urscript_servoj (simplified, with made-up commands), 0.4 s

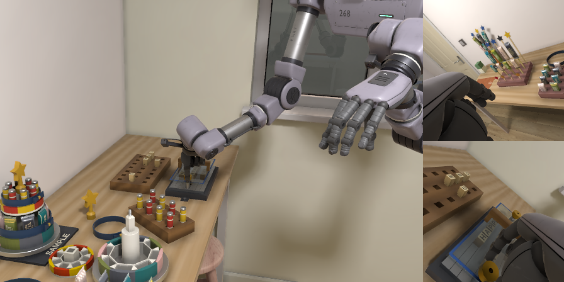R joints 10 -1 61 -32 -97 132, 369 -370 72, -1 -4 -100, -61 -79 4, 16, tips 14 25 124, 22 67 125, 5 45 63, -12 43 56, -28 40 50. L joints 3 -5 138 -3 -94 -3, 440 260 394, 17 0 -99, -99 0 -17, 96, tips 15 12 123, 26 -105 124, 5 -106 125, -16 -106 122, -40 -102 103. Torso joints 749. Base. Camera 1025 656 620, -55 -76 -33, -82 57 5
right: servoj([0.1751, -0.0126, 1.0719, -0.5527, -1.6873, 2.2960])
right: rq_move(213)
right: set_thumb([0.014, 0.025, 0.124])
right: set_index([0.022, 0.067, 0.125])
right: set_middle([0.005, 0.045, 0.063])
right: set_ring([-0.012, 0.043, 0.056])
right: set_little([-0.028, 0.040, 0.050])
left: servoj([0.0527, -0.0787, 2.4085, -0.0581, -1.6439, -0.0568])
left: rq_move(0)
left: set_thumb([0.015, 0.012, 0.123])
left: set_index([0.026, -0.105, 0.124])
left: set_middle([0.005, -0.106, 0.125])
left: set_ring([-0.016, -0.106, 0.122])
left: set_little([-0.040, -0.102, 0.103])
set_torso([0.749])
set_base([0.000, 0.000, 0.0000])

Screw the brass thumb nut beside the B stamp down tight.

right: servoj([-0.1279, -0.0036, 1.3811, -0.7409, -1.1569, 1.6006])
right: rq_move(211)
right: set_thumb([0.015, 0.024, 0.124])
right: set_index([0.022, 0.068, 0.126])
right: set_middle([0.005, 0.043, 0.072])
right: set_ring([-0.012, 0.040, 0.064])
right: set_little([-0.027, 0.038, 0.057])
left: servoj([0.0532, -0.0796, 2.4080, -0.0587, -1.6427, -0.0574])
set_base([0.000, 0.000, -0.0002])
